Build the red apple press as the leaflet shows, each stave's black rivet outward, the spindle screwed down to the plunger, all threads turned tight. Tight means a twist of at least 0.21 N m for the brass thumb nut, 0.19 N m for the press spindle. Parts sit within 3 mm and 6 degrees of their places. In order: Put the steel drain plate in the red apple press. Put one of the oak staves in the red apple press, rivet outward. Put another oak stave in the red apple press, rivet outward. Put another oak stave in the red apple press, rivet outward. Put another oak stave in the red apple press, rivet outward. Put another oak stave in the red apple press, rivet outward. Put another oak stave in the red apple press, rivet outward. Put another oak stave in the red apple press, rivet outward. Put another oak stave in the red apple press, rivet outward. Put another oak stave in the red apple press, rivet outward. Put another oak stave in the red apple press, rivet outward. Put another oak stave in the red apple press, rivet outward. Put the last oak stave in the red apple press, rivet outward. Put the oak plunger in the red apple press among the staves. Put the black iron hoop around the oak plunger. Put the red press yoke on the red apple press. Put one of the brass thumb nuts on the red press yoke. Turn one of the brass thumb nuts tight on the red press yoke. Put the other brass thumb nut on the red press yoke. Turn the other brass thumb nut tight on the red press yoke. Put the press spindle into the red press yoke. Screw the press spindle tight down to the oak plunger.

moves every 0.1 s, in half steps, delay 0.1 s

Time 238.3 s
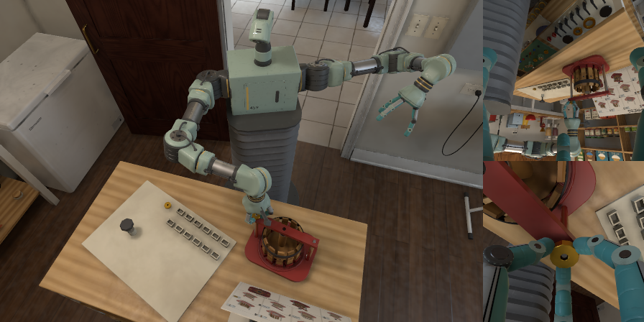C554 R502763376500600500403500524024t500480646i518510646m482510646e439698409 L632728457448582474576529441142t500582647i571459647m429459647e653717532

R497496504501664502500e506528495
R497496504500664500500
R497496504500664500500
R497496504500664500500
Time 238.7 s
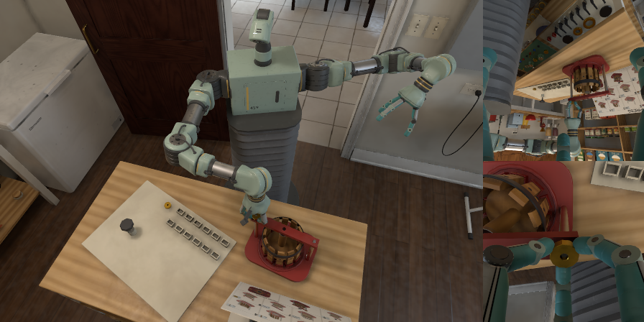C554 R502763376500600500456500590024t500480646i518510646m483510646e438702408 L632728457448582474576529441142t500582647i571459647m429459647e653716532

R497496504500664500500
R497496504500666500500
R497496504500666500500e507538496
R498496505500666500500
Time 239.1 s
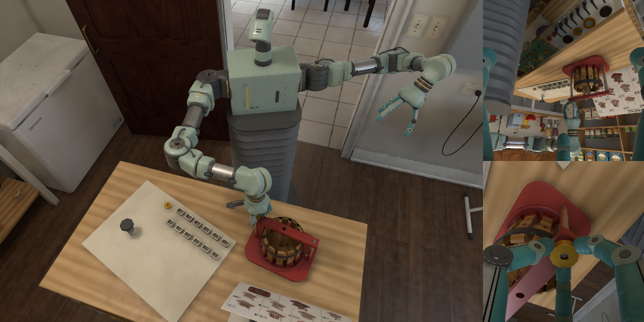C554 R502763376500600500541500591024t500480646i518510646m483510646e438706408 L632728457448582474576529441142t500582647i571459647m429459647e653716532

R498496505500664500500
R498496505500664500500
R498496505500664500500t500514493i481490489m518492490
R500496504500664500500t500506498i492495497m508497497
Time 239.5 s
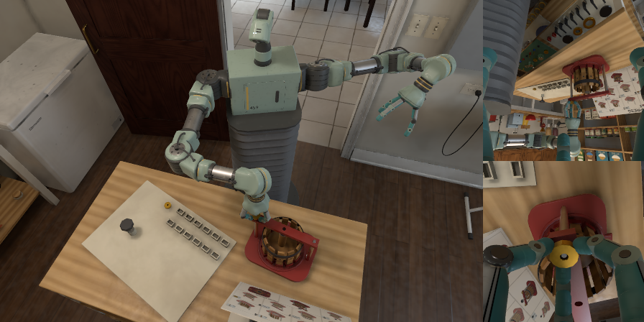C554 R501763376500600500596500527024t500480646i518510646m483510646e438712407 L632728457448582474576529441142t500582647i571459647m429459647e653716532

R500496504500662500500t500499500i501500500m499500500
R500496504500624500500t500498500i502501500m499501500
R499496503500578500500t500497500i503502500m498501500
Rt500497500i503502500m497502500
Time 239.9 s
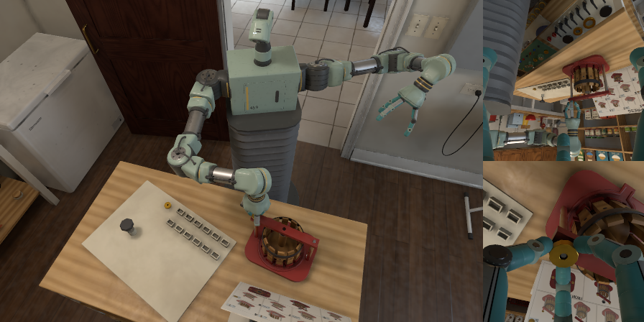C554 R502763376500600500584500446028t500478647i519510646m481511646e440717407 L632728457448582474576529441142t500582647i571459647m429459647e653716532

R496498502
Ri502501500
Rt500498500i501501500m498501500
R496498502500496500500i501501500
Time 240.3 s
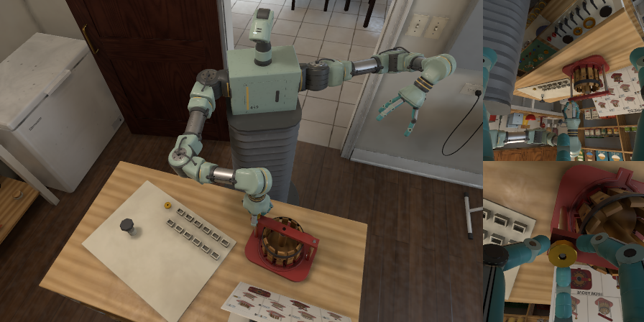C554 R502763376500600500575500433035t500475647i522512646m478513646e440718407 L632728457448582474576529441142t500582647i571459647m429459647e653716532

R497498504500460500500i501501500
R499498503500412500500t500499500
R499496503500370500500i501501500e497474499
R496496502500348500500 Le502496495
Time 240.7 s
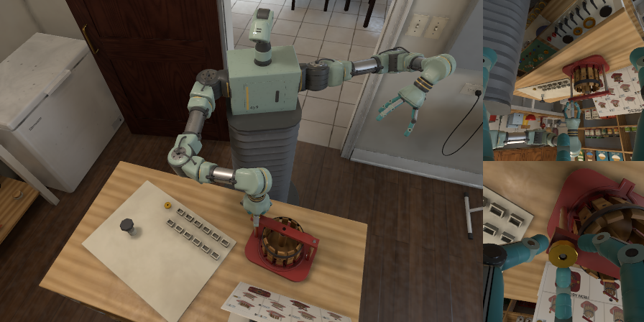C554 R502763376499600500589501454038t500473647i523513646m477513646e440717407 L632728457448582474576529441142t500582647i571459647m429459647e653716532

R496496502502340499500
R496496502502338499500
R496496502502336499500
R497498504499336498500
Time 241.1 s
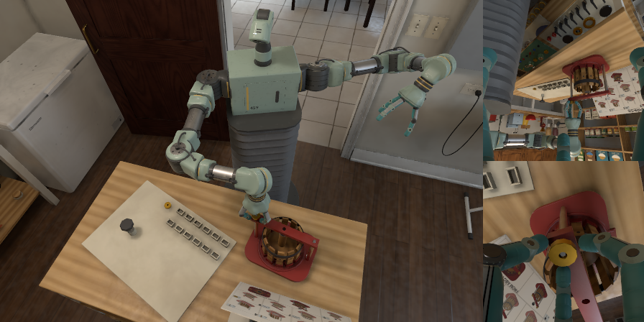C554 R502763376499600500593500536038t500473647i524514646m477513646e439711407 L632728457448582474576529441142t500582647i571459647m429459647e653716532

R497496504499336498500
R497498504499336498500e504472500
R496498502500334500500
R496498502500334500500
